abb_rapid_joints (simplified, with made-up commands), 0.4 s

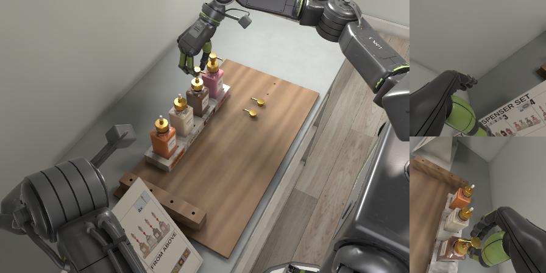R joints 95 42 -86 64 117 -73 -51, 593 -231 210, 3 -2 -100, 35 94 -1, 17, tips 15 29 125, 24 60 125, 6 61 125, -10 43 56, -22 41 51. L joints -12 125 36 95 112 -70 25, 467 355 411, 0 0 -100, -100 0 0, 96, tips 15 12 123, 21 -106 124, 4 -106 125, -13 -107 122, -28 -104 102. Torso joints 442. Base. Camera 158 455 920, 32 -54 -78, -86 -51 -1
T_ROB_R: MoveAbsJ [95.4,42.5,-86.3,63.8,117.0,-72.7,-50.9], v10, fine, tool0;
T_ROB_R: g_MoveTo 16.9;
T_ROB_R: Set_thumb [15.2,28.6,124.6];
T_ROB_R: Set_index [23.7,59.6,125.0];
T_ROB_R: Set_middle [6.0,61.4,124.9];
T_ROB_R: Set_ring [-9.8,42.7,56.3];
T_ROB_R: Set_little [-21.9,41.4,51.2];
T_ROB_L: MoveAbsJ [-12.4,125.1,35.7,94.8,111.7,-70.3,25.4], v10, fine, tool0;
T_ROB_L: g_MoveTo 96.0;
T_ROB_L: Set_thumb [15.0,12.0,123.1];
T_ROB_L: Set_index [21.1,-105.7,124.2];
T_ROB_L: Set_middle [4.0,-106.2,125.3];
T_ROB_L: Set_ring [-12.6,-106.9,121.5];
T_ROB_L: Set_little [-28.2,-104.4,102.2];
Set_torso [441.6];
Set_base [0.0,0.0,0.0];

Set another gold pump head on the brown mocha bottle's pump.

T_ROB_R: MoveAbsJ [94.2,42.7,-86.2,64.0,116.8,-71.8,-51.4], v30, fine, tool0;
T_ROB_R: g_MoveTo 2.4;
T_ROB_R: Set_thumb [16.2,46.0,119.8];
T_ROB_R: Set_index [22.3,52.5,122.8];
T_ROB_R: Set_middle [5.7,52.5,121.0];
T_ROB_R: Set_ring [-9.9,42.2,56.8];
T_ROB_R: Set_little [-21.5,41.6,51.4];
T_ROB_L: MoveAbsJ [-12.5,125.2,35.8,94.7,111.7,-70.3,25.4], v10, fine, tool0;
T_ROB_L: Set_thumb [15.0,11.9,123.1];
Set_base [0.0,0.1,0.0];
